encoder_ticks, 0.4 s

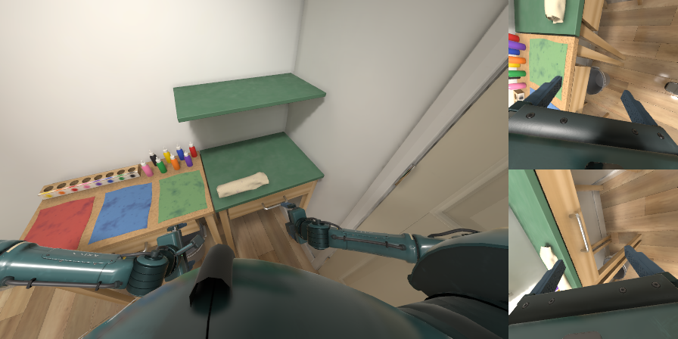R joints 22 51 -72 106 -7 -46 -14, 424 -208 809, 67 12 -73, -72 -13 -68, 109. L joints 70 46 -125 128 5 -69 30, 359 162 881, 58 -8 -81, -81 -14 -57, 110. Torso joints 507. Base. Head -10 45. Camera 109 -14 1437, 70 -12 -71, -17 -98 0
2302,2631,1223,3259,1966,1523,1888,109,2846,2573,623,3505,2110,1259,2393,110,507,0,0,2048,1934,2561

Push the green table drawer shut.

2293,2644,1221,3290,1967,1499,1886,110,2846,2573,623,3506,2110,1259,2393,110,507,0,0,2048,1934,2560
